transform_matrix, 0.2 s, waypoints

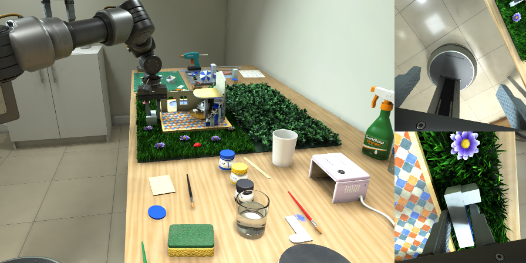R 639 -165 797, 0 0 -100, -70 71 0, 28. L 404 0 1152, 0 0 -100, 0 -100 0, 110. Camera -235 -986 1246, 75 52 -40, 57 -82 0
right matrix: -0.710 -0.704 -0.003 0.639 -0.704 0.710 -0.004 -0.165 0.005 0.000 -1.000 0.797; gripper: 0.028
left matrix: 1.000 0.001 -0.001 0.404 0.001 -1.000 0.001 0.000 -0.001 -0.001 -1.000 1.152; gripper: 0.110

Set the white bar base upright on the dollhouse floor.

right gripper: 0.017
left matrix: 1.000 0.001 0.000 0.404 0.001 -1.000 0.001 0.000 0.000 -0.001 -1.000 1.152
